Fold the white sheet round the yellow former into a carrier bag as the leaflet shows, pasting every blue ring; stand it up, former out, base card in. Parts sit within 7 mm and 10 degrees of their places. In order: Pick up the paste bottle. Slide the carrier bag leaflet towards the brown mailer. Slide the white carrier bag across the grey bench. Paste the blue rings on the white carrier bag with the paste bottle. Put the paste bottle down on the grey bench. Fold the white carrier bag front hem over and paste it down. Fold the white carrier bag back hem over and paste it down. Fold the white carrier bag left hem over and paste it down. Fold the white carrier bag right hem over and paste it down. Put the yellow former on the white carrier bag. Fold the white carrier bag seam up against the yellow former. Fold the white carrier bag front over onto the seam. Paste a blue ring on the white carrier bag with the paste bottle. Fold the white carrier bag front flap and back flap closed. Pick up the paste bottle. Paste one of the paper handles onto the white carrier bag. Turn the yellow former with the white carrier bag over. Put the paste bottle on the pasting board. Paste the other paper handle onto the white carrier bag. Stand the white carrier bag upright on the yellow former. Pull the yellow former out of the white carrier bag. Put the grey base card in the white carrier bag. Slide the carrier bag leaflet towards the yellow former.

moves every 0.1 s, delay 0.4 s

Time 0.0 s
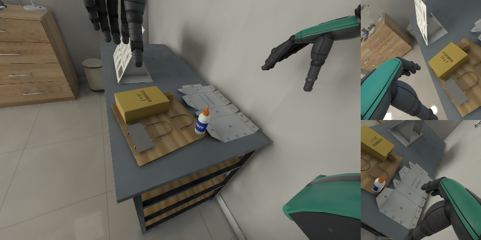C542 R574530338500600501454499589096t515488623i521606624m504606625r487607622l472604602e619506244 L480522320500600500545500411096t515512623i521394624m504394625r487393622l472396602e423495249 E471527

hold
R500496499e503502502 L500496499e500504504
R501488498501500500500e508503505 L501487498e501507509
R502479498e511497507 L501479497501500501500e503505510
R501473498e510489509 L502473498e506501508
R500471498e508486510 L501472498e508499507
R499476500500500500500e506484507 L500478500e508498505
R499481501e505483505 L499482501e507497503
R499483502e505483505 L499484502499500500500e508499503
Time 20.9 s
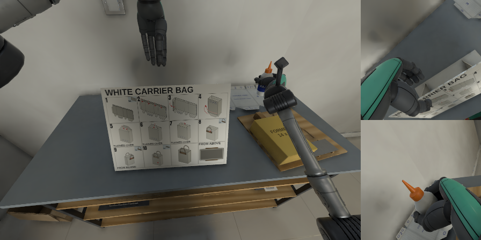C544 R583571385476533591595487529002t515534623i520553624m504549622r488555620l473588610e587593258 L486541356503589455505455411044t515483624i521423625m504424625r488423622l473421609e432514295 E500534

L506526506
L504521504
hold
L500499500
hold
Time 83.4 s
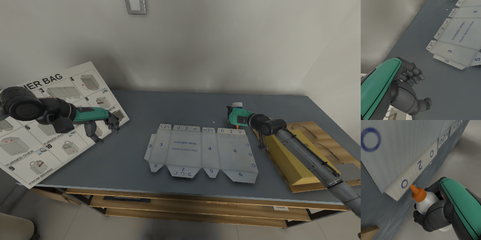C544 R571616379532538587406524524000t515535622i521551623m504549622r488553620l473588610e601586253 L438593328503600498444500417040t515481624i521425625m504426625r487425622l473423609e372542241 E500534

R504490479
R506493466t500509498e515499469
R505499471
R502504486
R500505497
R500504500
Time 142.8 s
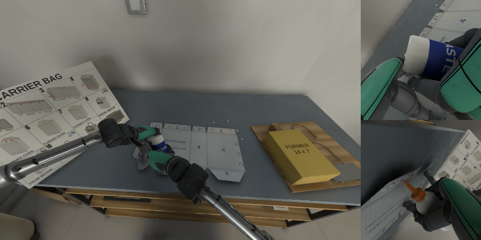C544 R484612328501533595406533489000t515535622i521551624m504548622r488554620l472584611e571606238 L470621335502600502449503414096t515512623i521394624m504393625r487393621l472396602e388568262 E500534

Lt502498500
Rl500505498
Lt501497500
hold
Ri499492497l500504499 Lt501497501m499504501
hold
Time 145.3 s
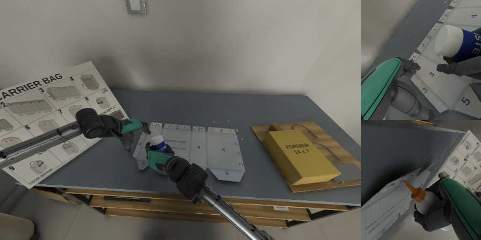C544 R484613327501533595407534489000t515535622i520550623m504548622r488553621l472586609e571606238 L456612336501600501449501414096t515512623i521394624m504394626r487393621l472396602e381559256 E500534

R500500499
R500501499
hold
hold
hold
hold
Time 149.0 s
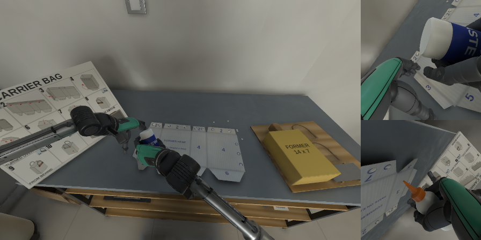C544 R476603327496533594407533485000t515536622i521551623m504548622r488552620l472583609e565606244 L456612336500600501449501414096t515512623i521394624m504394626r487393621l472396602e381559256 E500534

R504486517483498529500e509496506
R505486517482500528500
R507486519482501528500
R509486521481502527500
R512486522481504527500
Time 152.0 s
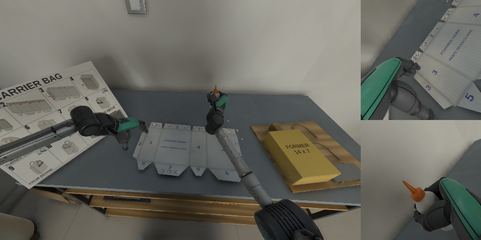C544 R545603400476523594597497525000t515536622i521552624m504548622r487552620l472583609e558596268 L456612336500600501449501414096t515512623i521394624m504394626r487393621l472396602e381559256 E500534

hold
hold
R498513500501500500500e505497503
R498524500502500501500e505496504
R500523500e502497503
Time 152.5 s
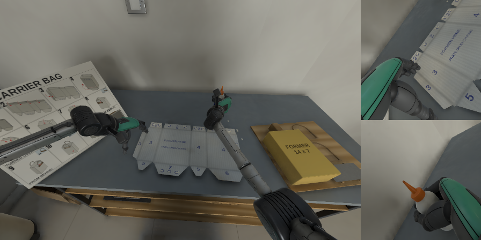C544 R547604400480524595598501521000t515536622i521552624m504548622r487552620l472582609e558595270 L456612336500600501449501414096t515512623i521394624m504394626r487393621l472396602e381559256 E500534

R500513500
hold
R500505499
R500505500
hold
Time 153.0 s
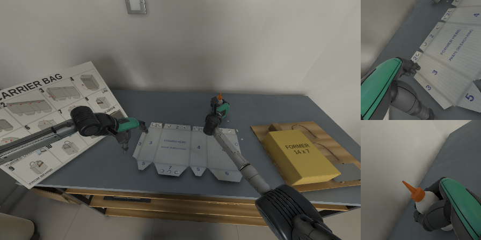C544 R547611401480522595598501521000t515536622i521552624m504548622r487552620l472582609e559594271 L456612337500600501449501414096t515512623i521394624m504394626r487393621l472396602e381559257 E500534

Rt500508498i500495498l500499500
Rt500502499i500498499r500499500l500499500
Rt500499500i500501500r500501500l500501500
Rt500499500i500502500m500502500r500502500l500502500
Rt499499500i500502500m500503500r500502500l500503500
Rt499498500i500503500m500503500r500503500l500503500
Rt499493501i500508501m500508501r500508500l500506500
Rt499485501i500516501m500518502r500512501l501506499
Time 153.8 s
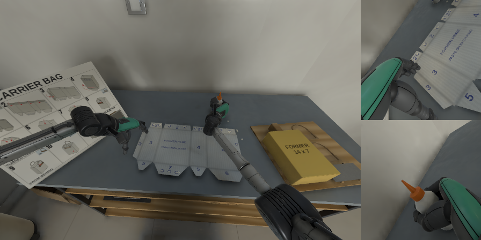C544 R547612401480523595598501521001t516534622i521552624m504548622r487552620l472582609e559594271 L456612336500600501449501414096t515512623i521394624m504394626r487393621l472396602e381559256 E500534

Rt500481501i500520501m500523502r500516501l501509497
Rt500480501i500521501m500523502r500518501l500512495
Rt500483501i500518501m500519501r500520501
Rt500490500r500515500l500508496
Rt500497500m500506500
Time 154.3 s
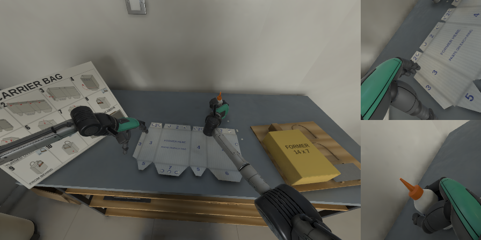C544 R547613401480523595598501521034t515520624i521569625m504568624r488566621l473591609e559594271 L456612336500600501449501414096t515512623i521394624m504394626r487393621l472396602e381559256 E500534

Rt500502500l500502499
R501499498r500501500l500499501
R503497486l500498501
R506495474l500497502e519514477
R508492467l500497501e523515473
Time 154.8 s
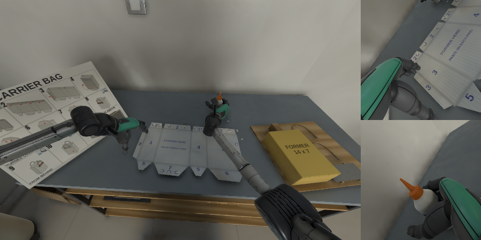C544 R547613401480523595598501521068t515504624i521587626m504587625r487587621l472603603e559594271 L456612336500600501449501414096t515512623i521394624m504394626r487393621l472396602e381559256 E500534

R508489467l500497502e521513472
R507485468l500497501e519511472
R506483470l500498501e517508475
R504489481l500498501
Rl500497501
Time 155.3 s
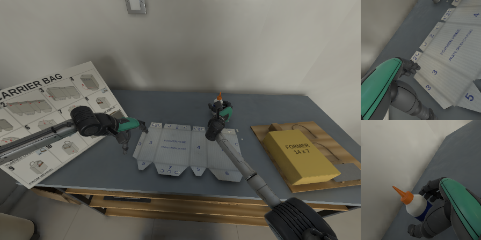C544 R549610390480523595598501521066t515506624i521587626m504587625r487588621l473597606e567600260 L456612336500600501449501414096t515512623i521394624m504394626r487393621l472396602e381559256 E500534

R500499500l500496502
Rl500496501
R499496501502499499500t500502500i500498500m500497500r500497500l500493501 L501500500t500498501i500508502m500502500r500503500l500502501
R492477504508492496500t500508500i500493500m500492500r500491500l500489501 L510500501500501500500t500492501i500513501m500508499r500509500l500506503
R485456508514485492500t500512500i500489500m500488500r500488500l500488500 L520500502500502500500t499489501i500515501m500511500r500513500l500508504e508505512
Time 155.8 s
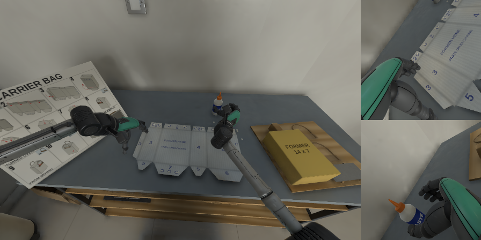C544 R551605380480523595598501521066t515506624i521587626m504587625r487588621l472593608e572602253 L456612336500600501449501414096t515512623i521394624m504394626r487393621l472396602e381559256 E500534

R480446509517481490500t500510500i500490500m500495500r500495500l500495500 L525500502500502500500t499488500i500512500m500511500r500512500
R476446507517479488500t500503500i500495500m500495500r500496500l500497500 L525501503500502500500t500488500i500512500m500512500r500512500l500505502
R472448503516477486500t500498500i500499500m500499500 L524501503499502499500t500488500i500512500m500512500r500512500l500507503
R469450499515475484500t501504499i500497499m500497499 L524500503499502499500t500487500i500511500m500512500r500512500l500512503
R468456495512474483500t500502500i500499500m500499500r500499500 L524500502500502500500t500489500i500505500m500512500r500511500l500515502
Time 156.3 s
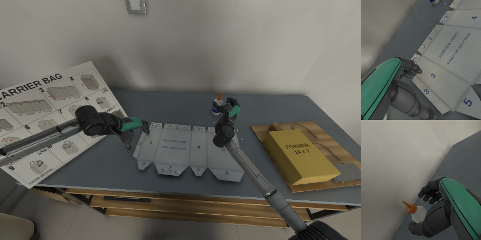C544 R545590383464510593592487537045t515517624i521577626m504577625r487577621l472578609e577599255 L462612337500600501447501415077t515500624i521411625m504405626r487407621l472403606e384561261 E500534

R468464492510474481500t500505500i500497500m500498500 L525501503500502500500t500499500m500501500r500506500l500512500
R469473490508474479500t501511498i500494499m500496499 L525500503500502500500t501493499i500506499m500502499r500503500
R470483488505474477500t500499500i500501500m500500501 L524500503500502500500t500498500i500501500m500503500l500499500
R474494486501476476500m500501500 L524500502500503500500t500501500m500502500l500501500
R479503486499478474500t499494501 L525501502500503499500t500493499i500503500m500503500l500501500
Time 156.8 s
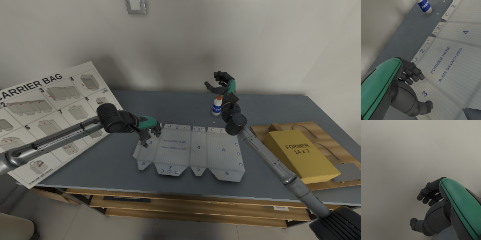C544 R527566381429506570560452564039t515520624i521574625m504574625r487575622l472577609e589590261 L475613339501600500444500417046t515484625i521424625m504422626r487424621l472421610e392566268 E500534

R485513486497479473500i500501500m500501500 L525500503500502499500t500499500i500499500l500501500
R492522486494482471500 L524500503500502499500t500494499i500503499
R501531488492485470500 L524500503500502500500t500502500i500498500e517501513
R510536490490489469500e507442513 L524500503500502500500
R516541491488492468500e500447512 L525500502500502500500
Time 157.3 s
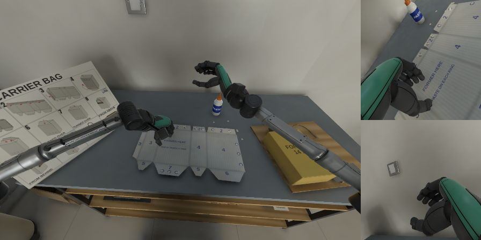C544 R515564374416536540509436577040t515520624i521574625m504574625r487575622l472577609e604567271 L487613340502600499441500419038t515479624i521428625m504425625r487425621l472423609e401570275 E500534

R523543492488495468500e495451511 L524500503500502499500
R529543493487499468500e491458510 L524500503500502499500
R534544494487502468500e487465511 L524501502500502500500
R539541494487505468500e485474512 L524501502500503500500
R542538494487508469500 L524500503
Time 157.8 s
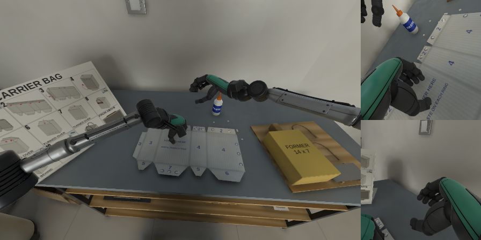C544 R519584367442580512462460583040t515519624i521574625m504574625r487575622l472577609e607538278 L500613341502600498438500422039t515480624i521426625m504426625r487425621l472423609e411571281 E500534

R545533493488511470500e487491510 L525500503500502499500
R543528493489512472500e490502508 L523500503500502499500
R527517495493508482500e494507506 L514500501
L505499500
hold
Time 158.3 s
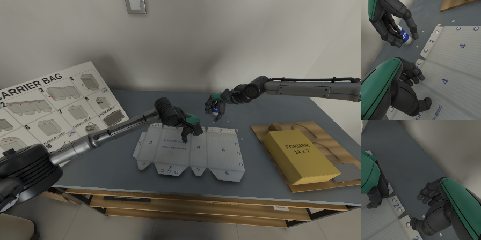C544 R543608363498599490462509592040t515519624i521574625m504574625r487575622l472577609e601526283 L514614343502600498434500425040t515480624i521426625m504426625r487425621l472423609e422572286 E500534

hold
R499500499 L500499500
hold
R500501499
R499501499
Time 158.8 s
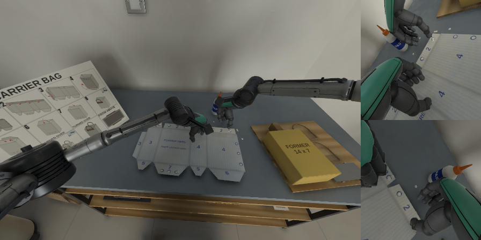C545 R551612361513598483471520594040t515519624i521574625m504574625r487575622l472577609e599527284 L518614343503600498434500425040t515480624i521426625m504426625r487425621l472423609e425572287 E500534

hold
hold
hold
R500511500 L500510498
R500521500499500500500 L500520496
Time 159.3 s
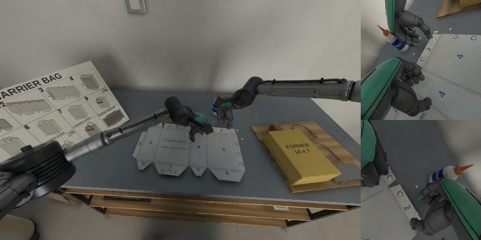C544 R551612361513598483471520594040t515519624i521574625m504574625r487575622l472577609e599527284 L518613343503600498434500425040t515480624i521426625m504426625r487425621l472423609e425572287 E500534

R501522499 L500522496
R500514499 L500515499
R500507498 L500508499
hold
R500505498 Lt500501501i500499500
Lm501499501
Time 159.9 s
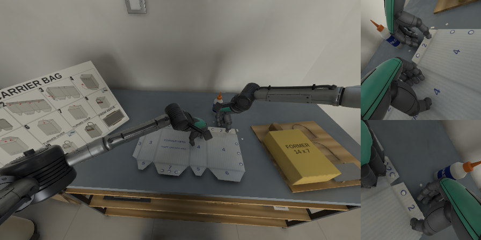C545 R551619361513598482471521593040t515519624i521574625m504574625r487575622l472577609e598531285 L518620342503600498434500425039t515480624i521426625m504426625r487425621l472423609e425575285 E500534

Ri501502501
R500504493
R499503489 Lt500502500
R499503490 Lm500499501
R500503494 Lt499503500
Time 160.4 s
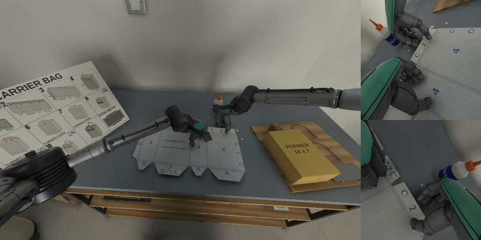C544 R551620361512598484471519594040t515519624i520573625m504574625r487575622l472577609e598531286 L518621343503600498434501425039t515479624i521426625m504426625r487425621l472423609e425575286 E500534

R501501495 Lt499503501
R500498495i501498500 Lm500498502
R500496494
R499494494i500497500
R499494493e502492497 Lm500497501
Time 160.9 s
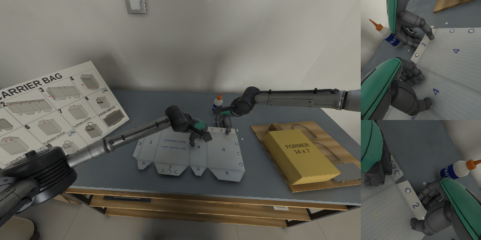C544 R551619358513598483471520594042t515519624i521577626m504574625r487575622l472577609e600530284 L518620343503600498434501425039t515480624i521426625m504427625r487425621l472423609e425575286 E500534

R499495492i500496499e502492497 Lt499503500
R499496491e505499496 L499506499m500496501
R499498490e507505495
R499499489e507503494
R499499488i500497500e507503494 Lt500504500
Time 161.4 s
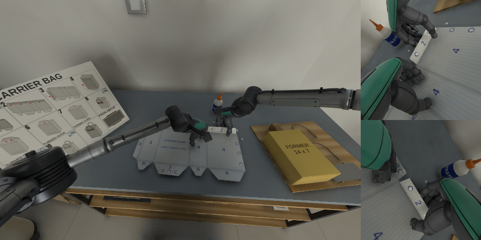C544 R550617355513598483471520593041t515519624i521575626m504574625r487575622l472577609e601528283 L518621343503600498434501425039t515480625i521426625m504427625r487425621l472423609e425575286 E500534

R499503487e506504495 Lm501495501
R499506489500500501500 Lm501495501
R500508491504500505500 Lm500495502
R502511492508500509500
R502512494509500510500i499499500
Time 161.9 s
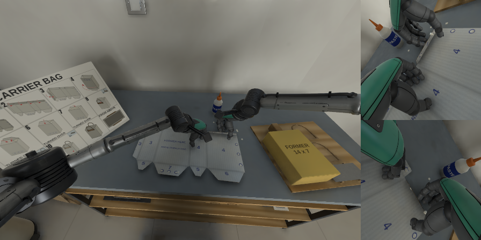C544 R549617349513598482471521593040t515519624i521575626m504574625r487575622l472577609e605530280 L518621343503600498434501425040t515481624i521426625m504427625r487425621l472423609e425575286 E500534

R502512497507500509500 Lt499503501m500495502
R501509498504500506500i500501500
Lm500495502
Ri500503500 Lt499502500
Ri500503500
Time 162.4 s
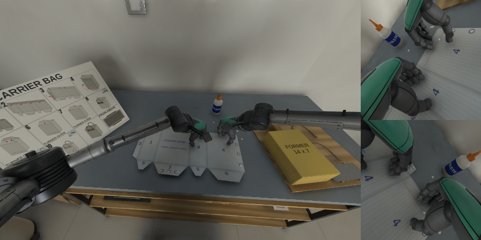C544 R549621346500600495469504595038t515519624i521571625m504573625r487575622l472577609e612534273 L518621343503600499434501425041t515482624i521426625m504426625r487425621l472423609e425575286 E500534

Ri500504501m500502502 L500503501499500502500
Ri500505501 L501492508498500505500
L503479518496500508500t500499500m500495502
Ri501505501 L506476531495500509500m500499500
Ri501506501m501503502 L507483540495500510500t501498500m500503499
L508495543496500510500m500504498
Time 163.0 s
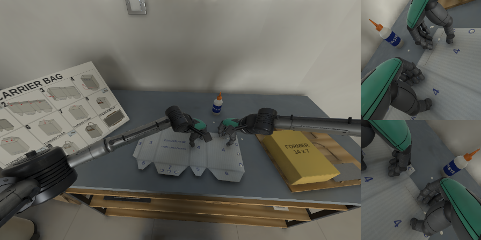C544 R549621346497600498469502595038t515519624i521572625m504574624r487575622l472577609e613535271 L518620343501600498434499425043t514483625i521426625m504425626r487425621l472423609e427574287 E500534

Ri500506501 L507504540497500509500
L504511524499500506500
Ri500506501m500504503 L501515508
L499516500501500500500
Ri500506500 L499514497
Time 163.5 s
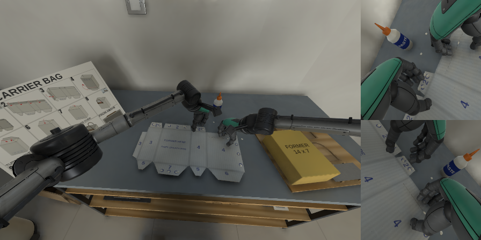C544 R549621346497600498469502595039t515519624i521573625m504573625r487575622l472577609e613535271 L521613361484598489435482426041t515481625i521426625m504425625r487425621l472423609e449562295 E500534

L499508494
Rm500505502 L499503492e489502500
Ri500501500 L499502493
Ri500499500m500506502 L499502495
Ri500498500 L499499497i501501501
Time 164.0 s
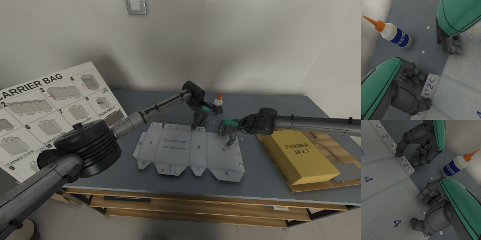C544 R549621346497600498469501595041t515519624i521577626m504573625r487575622l472577609e613535271 L521620363481598489436479426041t515481625i521426625m504425625r487425621l472423609e452563294 E500534

Ri500497500m501507503 L500497497
Ri500496500 L500495496i501504500
Ri500496500m501508503 L500494494
Ri500496500 L500494492i501505499
Ri499496500m500510503 L500496491i502505499
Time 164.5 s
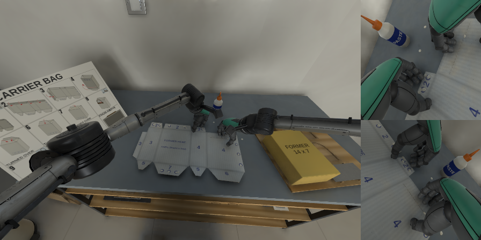C544 R549621346497600498469501595041t515519624i521579625m504573625r487575622l472577609e613535271 L521619361481598490436480426043t515481625i520422626m504425625r487425621l472423609e448563295 E500534

Rm500511503 L500497490
Ri499497500 L500499489i501504500
Rm500512503 L500501487i501504500
Rm500513503 L500503486
Ri500501500 L500505486
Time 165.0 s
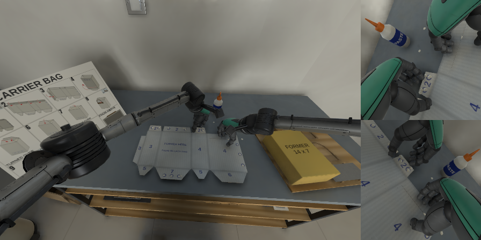C544 R549621346497600497469502595038t515519624i521574625m504571625r487575622l472577609e613535271 L520616357481598490436480426041t515481625i521425625m504425625r487425621l472423609e445564295 E500534

Ri500503500m500514503 L499508488499501499500
Ri500504500 L499511490501501494500
Ri500504501m500514503 L497513491503501489500
L498513493503501487500i501501500
Ri500503501m500513504 L498513496502501489500
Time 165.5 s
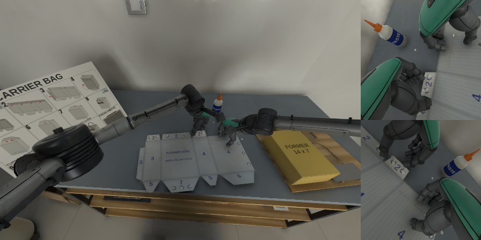C544 R549621346497600497469502595038t515519624i521571625m504573624r487575622l472577609e613535271 L519616351482598490436481426040t515481625i521427625m504425625r487425621l472423609e440566294 E500534

L500509498501501493500i501500500
Ri500503500 L501506498
Rm500510503 Li501498500
Ri500501500m500509503 Lm500500501
Ri500499500m500509503 Li502497501
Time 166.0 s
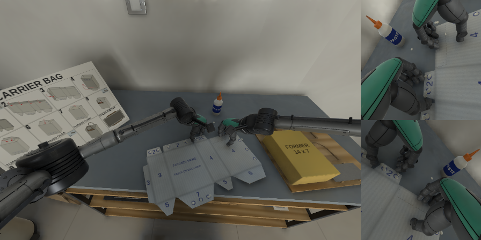C544 R550621346498600498469502595041t515519624i521574626m504577625r487575622l472577609e613535271 L519621349499600496434496425039t515481625i521429625m504426625r487425621l472423609e430573289 E500534

Ri500498500
Rm500508503 Li501496501
hold
Li501495500
Rm500507503 Lt500499499m500500501
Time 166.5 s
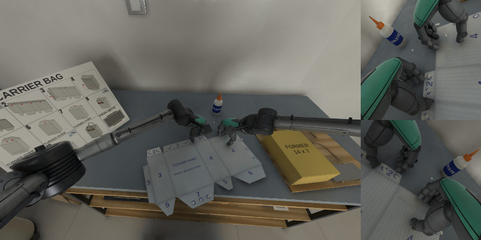C544 R549621346498600498469501595042t515519624i521576626m504576625r487575622l472577609e613535271 L519621349500600496434497425039t515481625i521428625m504426625r487425621l472423609e430573289 E500534

hold
Li501497501
hold
Rm500506503 Li500498501
Lm500499501
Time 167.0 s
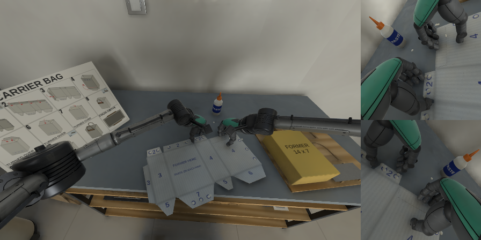C544 R549621346498600498469501595041t515519624i521575626m504576625r487575622l472577609e613535271 L519621349500600496434498425040t515481624i522425625m504426625r487425621l472423609e430573289 E500534

Lt500500501
Rm500506503 Li500498500
Li500499500
Rm500505503 Lt500501500m501498501
hold
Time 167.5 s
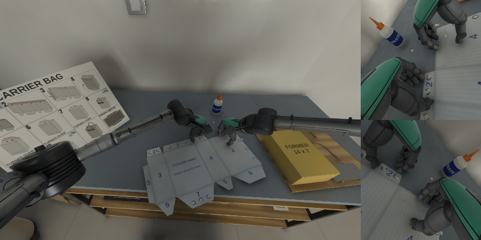C544 R549621346498600498469501595041t515519624i521574626m504576626r487575622l472577609e613535271 L519621349501600496433498425040t515480624i521425626m504426625r487425621l472423609e430573289 E500534

Lt500502500
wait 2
Rm500505502
Lm500497501
Lt499503500
Rm501504502 Li500499500
Li500500499
hold
Lm501496501
Rm500504502 Li500500501m501496502
hold
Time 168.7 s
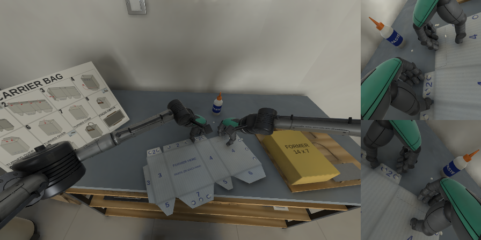C544 R549621346498600498469501595041t515519624i521574626m504575626r487575622l472577609e613535271 L519621349501600496433498425040t515480624i521425625m504427625r487425621l472423609e430573288 E500534

hold
Lt500503501m500496502
Lm500495502
Rm500503502
Rm500503501 Lt500504500i500501500
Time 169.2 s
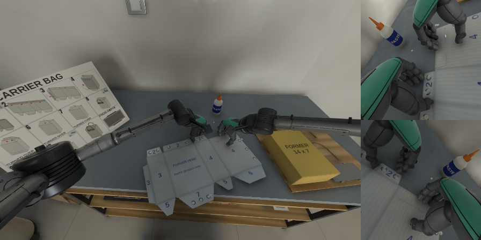C544 R549621346498600498469501595041t515519624i521574626m504575626r487575622l472577609e613535271 L519621349500600496433498425040t515480624i521425625m504426625r487425621l472423609e430573288 E500534

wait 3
Rm500502502 Lm500494501
hold
L500506499
Ri501500499 Lm500495502
Li501500500
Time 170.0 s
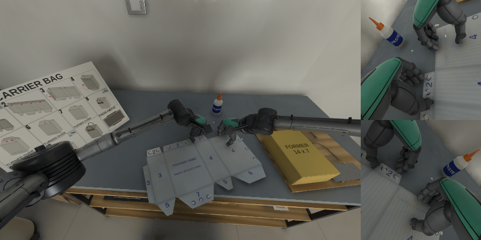C544 R549621346497600498469501595041t515519624i521574625m504575625r487575622l472577609e613535271 L519621349501600496433498425041t515481624i521426625m504425625r487425621l472423609e430573288 E500534

Rm500502502
Rm500501502
Ri499500501
hold
hold
Lm499496502
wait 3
Ri501500499
Lt499502501m500496502
hold
Lt499502500
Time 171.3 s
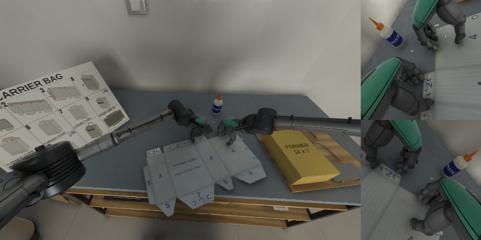C544 R549621346497600498469501595040t515519624i521574625m504575625r487575622l472577609e613535271 L519621349501600496433498426041t515481624i521426625m504425625r487425621l472423609e430573288 E500534

Ri499500501
hold
Rm500501502
hold
Lt498502500
hold
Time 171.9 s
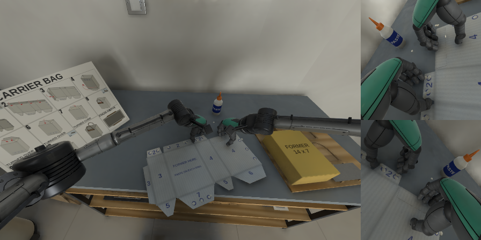C544 R549621346497600498469501595040t515519624i521574626m504575625r487575622l472577609e613535271 L519621349501600496433498425041t515481625i521426625m504425625r487425621l472423609e430573288 E500534

hold
Lm500497502
hold
Lt499501500
hold
hold
hold
hold
hold
Lm501497502
hold
Lm501497501
Lt499500500i499500500
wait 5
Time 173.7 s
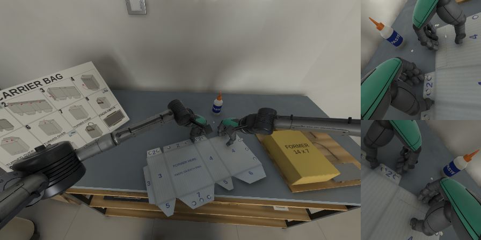C544 R549621346497600498469501595040t515519624i521574626m504574625r487575622l472577609e613535271 L519621349500600497433498425041t515481624i521426625m504425625r487425621l472423609e430573288 E500534

Lm500498502
hold
Lt500501500i501500500
hold
hold
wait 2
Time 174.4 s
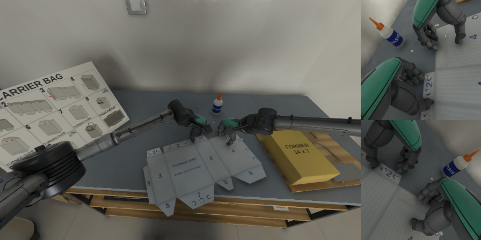C544 R549621346497600498469501595040t515519624i521574626m504574625r487575622l472577609e613535271 L519621349501600497433498425041t514481624i521426625m504425625r487425621l472423609e430573288 E500534

Lt501500500i499500500m500498501
hold
hold
hold
hold
Li501500500
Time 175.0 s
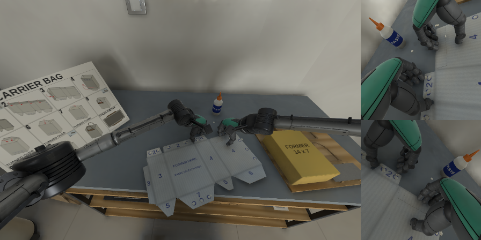C544 R549621346497600498469501595040t515519624i521574626m504574625r487575622l472577609e613535271 L519621349501600497433498426041t515481624i521426625m504425625r487425621l472423609e430573288 E500534

hold
hold
hold
hold
hold
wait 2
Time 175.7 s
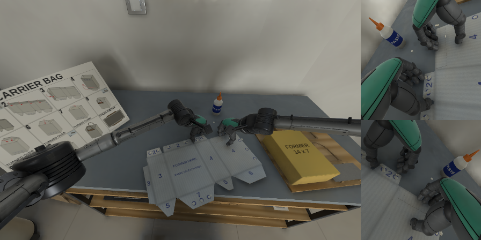C544 R549621346497600498469501595040t515519624i521574626m504575625r487575622l472577609e613535271 L519621349501600497433498426041t515481624i521425625m504425625r487425621l472423609e430573288 E500534

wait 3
Li500499500
hold
hold
Rm500502501
hold
Li499500500
hold
Ri501500500
hold
hold
Ri500500499 Li501501500m500499502
Rm500501502
hold
hold
Ri500500501
hold
